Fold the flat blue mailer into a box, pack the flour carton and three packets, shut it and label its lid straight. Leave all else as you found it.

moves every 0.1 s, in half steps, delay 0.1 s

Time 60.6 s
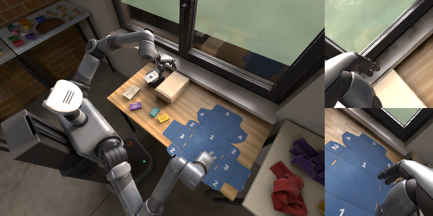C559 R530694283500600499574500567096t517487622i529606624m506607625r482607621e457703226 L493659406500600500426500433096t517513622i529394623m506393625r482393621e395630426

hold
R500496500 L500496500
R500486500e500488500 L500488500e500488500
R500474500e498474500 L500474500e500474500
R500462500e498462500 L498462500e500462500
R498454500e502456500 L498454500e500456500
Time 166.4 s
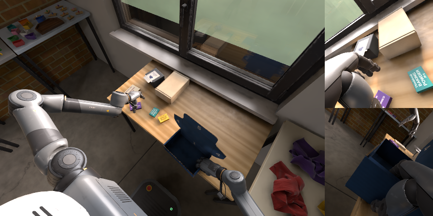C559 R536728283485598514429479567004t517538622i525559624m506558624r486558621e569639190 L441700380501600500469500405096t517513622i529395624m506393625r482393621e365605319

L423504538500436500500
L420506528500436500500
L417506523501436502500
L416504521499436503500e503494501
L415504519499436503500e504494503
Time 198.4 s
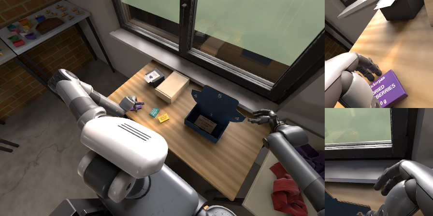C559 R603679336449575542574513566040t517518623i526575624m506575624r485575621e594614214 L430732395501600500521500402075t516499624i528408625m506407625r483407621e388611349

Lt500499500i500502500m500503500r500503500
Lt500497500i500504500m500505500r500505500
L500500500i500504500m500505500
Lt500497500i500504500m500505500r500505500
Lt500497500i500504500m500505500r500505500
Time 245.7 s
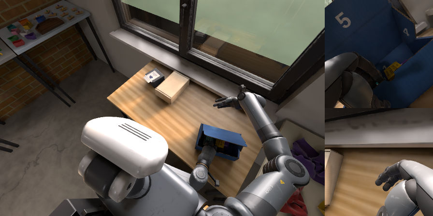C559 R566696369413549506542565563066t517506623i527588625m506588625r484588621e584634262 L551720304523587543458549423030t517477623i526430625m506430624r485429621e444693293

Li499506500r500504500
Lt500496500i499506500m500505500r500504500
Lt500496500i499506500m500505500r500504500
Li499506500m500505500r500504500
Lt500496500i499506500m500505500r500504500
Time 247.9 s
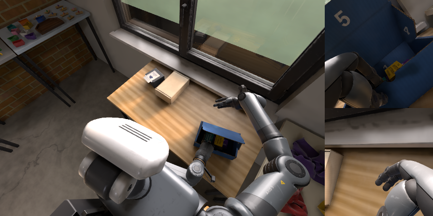C559 R567696369413549507542565563066t517506623i527588625m506588625r484588621e584634262 L548720310526588541453548426000t517464623i524447625m506448623r487451621e439693296

L458502588502522499500e423486579
L457502594500522500500e423476583
L458502593500522500500i499508498r500504498e424468578
L460502587502520499500e431462569
L467502576502518499500
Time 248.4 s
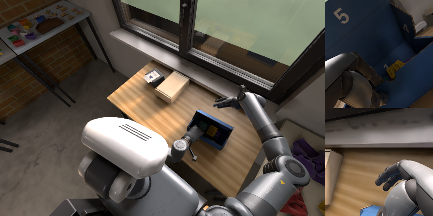C559 R566696369413549507542565563066t517506623i527588625m506588625r484588621e584634262 L538720332533588534439548436001t517464623i524446626m506448623r487451621e420688315

L473502561502514499500i499511496r500503499
L484502537502508499500
Lt501490497i499509497m500501500r500502499
Lt500497499i500502500m500501500r500501499
Lt500501500i500498501m500499500r500499500
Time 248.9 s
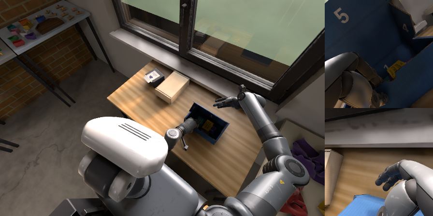C559 R566696369413549506542565563066t517506623i527588625m506588625r484588621e584634262 L533720343536588531434548442001t517465624i524445626m506448624r487451622e411682325

Lt500501500i500498500m500498500r500499500
Lt500502500i500499500m500497500r500498500
Lt500502500i500496500m500497500r500497500
Lt500505500i500499498m500494500r499493500
Lt500511500i501485497m500488501r499485500
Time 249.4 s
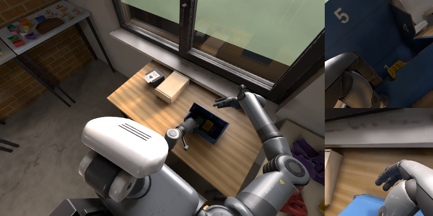C559 R566696369413549506542565563066t517506623i527588625m506588625r484588621e584634262 L533720343536588532434548442008t517468624i524442627m506445623r487448622e411682325

L500500500t500513499i502484497m500487501r499488500
Lt500506500i501489499m500490501r499492499
Lt499500500i500498500r499493499
hold
L499494498t500498500
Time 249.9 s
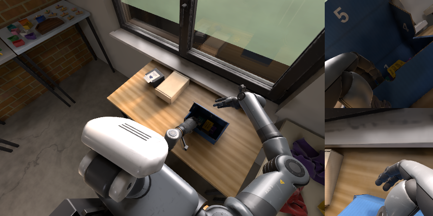C559 R566696369413549506542565563066t517506623i527588625m506588625r484588621e584634262 L533720343536587532434548442031t517478624i526429624m506430625r486432621e411682325

L495472496
L490454487
L475468464501498497500e479496487
L466500444506494494500e473502469
L484534452512488489500e496518456
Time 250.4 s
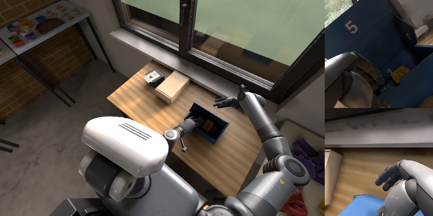C559 R566696370413549506542565563066t517506623i527588625m506588625r484588621e584634262 L529714338537587533436550442030t517476624i526430624m506430625r485430621e408681324

L513552470518484483500e527530459
L527556487516486484500
L527546499512492489500
L515528503506496494500
hold
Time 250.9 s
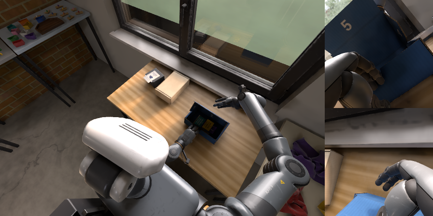C559 R567696369413549506542565563066t517506623i527588625m506588625r484588621e584634262 L533725333543577548449564443030t517476624i526430624m506430625r485430621e413687315

hold
hold
R493538511498506501500t500501500i500499500m500499500r500499500e487512517
R482572517497510502500t500504500e475528526
R475564505498508501500t500501500
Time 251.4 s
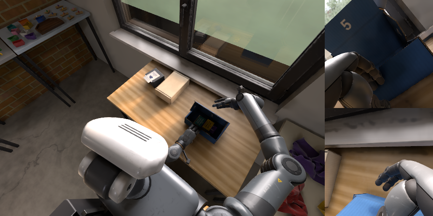C559 R565701371413549508543566562065t517506623i527587625m506588625r484588621e583635264 L533726333543576548449565443030t517476624i526430624m506430625r485430621e414687315

R475538489
R479518480
R481512479 Lm500499500
R487508485504498495500
R490506490507498492500t499497500
